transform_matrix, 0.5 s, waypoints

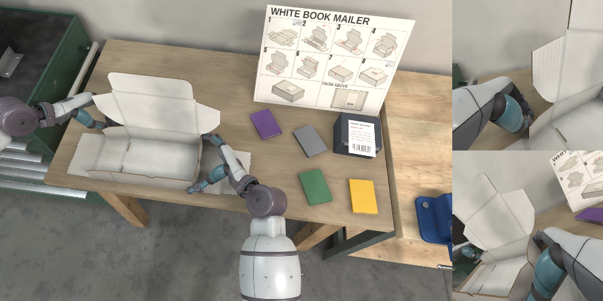R 661 -92 904, -1 90 -44, 100 1 0, 119, tips 20 -26 144, 32 143 144, 7 143 148. L 751 194 907, 0 -53 -85, -98 15 -9, 0, tips 21 -51 152, 30 -64 155, 6 -62 153. Base. Camera 302 -221 1698, 46 5 -89, 15 -99 2
right matrix: -0.007 1.000 -0.012 0.661 0.440 0.014 0.898 -0.092 0.898 0.001 -0.440 0.904; gripper: 0.119; thumb: 0.020 -0.026 0.144; index: 0.032 0.143 0.144; middle: 0.007 0.143 0.148
left matrix: -0.175 -0.985 0.000 0.751 -0.835 0.148 -0.529 0.194 0.521 -0.092 -0.848 0.907; gripper: 0.000; thumb: 0.021 -0.051 0.152; index: 0.030 -0.064 0.155; middle: 0.006 -0.062 0.153
base: 0.000 0.000 0.000

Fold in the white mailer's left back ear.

right matrix: -0.002 1.000 -0.018 0.661 0.439 0.017 0.898 -0.092 0.898 -0.006 -0.439 0.901; thumb: 0.017 -0.003 0.151; index: 0.030 0.135 0.147; middle: 0.006 0.123 0.152
left matrix: -0.221 -0.970 0.104 0.678 -0.843 0.136 -0.521 0.137 0.491 -0.203 -0.847 0.906; thumb: 0.022 -0.055 0.150; index: 0.030 -0.060 0.153
